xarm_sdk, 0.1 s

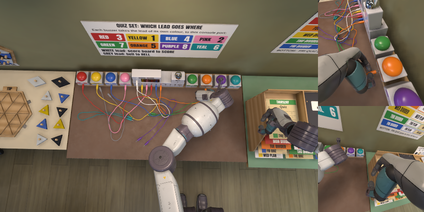R 661 -142 341, -18 24 -96, 84 -47 -27, 10, tips 24 37 133, 26 80 135, 9 54 92. L 901 37 44, 39 -35 -85, 5 -91 40, 0, tips 25 -45 133, 27 -70 135, 9 -56 79. Base. Camera 544 338 1236, 22 0 -98, 2 -100 1
right.set_servo_cartesian([660.9, -141.6, 341.3, -164.0, -6.5, 58.7])
right.set_gripper_position(70)
right.move_thumb(24.3, 36.9, 133.2)
right.move_index(25.9, 80.2, 135.2)
right.move_middle(8.8, 54.0, 92.5)
left.set_servo_cartesian([901.4, 36.5, 44.4, 154.6, -19.6, 12.2])
left.set_gripper_position(0)
left.move_thumb(25.4, -44.9, 133.1)
left.move_index(27.5, -70.3, 135.3)
left.move_middle(8.9, -55.8, 78.6)
base.move(0.0, 0.0, 0.0)

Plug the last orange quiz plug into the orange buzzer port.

right.set_servo_cartesian([661.0, -141.8, 341.2, -164.0, -6.5, 58.6])
right.set_gripper_position(71)
right.move_thumb(24.4, 36.8, 133.2)
right.move_index(25.9, 80.0, 134.6)
right.move_middle(8.8, 54.6, 92.0)
left.set_servo_cartesian([905.4, 36.6, 45.4, 154.7, -19.7, 12.2])
left.move_thumb(26.4, -49.3, 131.1)
left.move_index(28.3, -65.4, 132.5)
left.move_middle(8.9, -56.0, 78.8)
base.move(-0.1, 0.0, 0.0)
